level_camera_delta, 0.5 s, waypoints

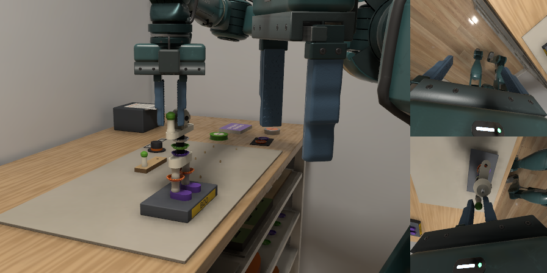R -56 142 715, -1 100 0, 100 1 3, 21. L 74 80 367, 0 100 0, -14 0 99, 110. Base. Camera 1165, 0 24 97, 100 0 0

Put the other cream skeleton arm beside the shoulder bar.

R489459531500499500506
